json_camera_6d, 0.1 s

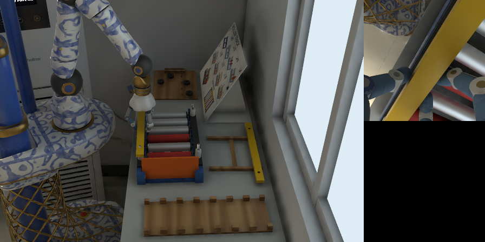R -142 21 1675, -3 82 57, 100 0 6, 29, tips 0 -26 146, 17 12 145, -16 12 144. Base. Camera 1071, 0 -82 -57
{"arm": {"position": [-0.142, 0.021, 1.675], "rotation": [-0.052, -0.574, 0.818, 0.998, -0.003, 0.062], "gripper": 0.029, "thumb": [0.000, -0.026, 0.146], "index": [0.017, 0.012, 0.145], "middle": [-0.016, 0.012, 0.144]}, "base": [0.000, 0.000, 0.000]}

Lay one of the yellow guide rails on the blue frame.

{"arm": {"position": [-0.142, 0.022, 1.676], "rotation": [-0.052, -0.574, 0.817, 0.998, -0.003, 0.061], "gripper": 0.014, "thumb": [0.000, -0.020, 0.144], "index": [0.017, 0.009, 0.144], "middle": [-0.015, 0.008, 0.144]}, "base": [0.000, 0.000, 0.000]}
